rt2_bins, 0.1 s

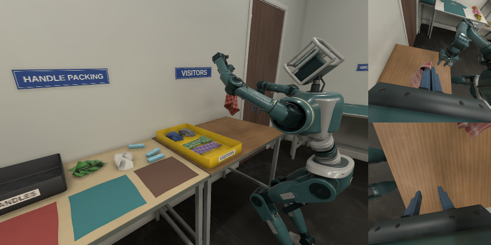R 414 -125 961, 7 13 -99, 100 -1 7, 41. L 535 39 1223, -3 -76 -65, -100 3 1, 2. Base. Camera -250 1104 1287, 76 -58 -30, -62 -79 -2

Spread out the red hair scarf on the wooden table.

0 128 128 128 128 128 128 161 128 128 128 128 128 128 255 130 122 128
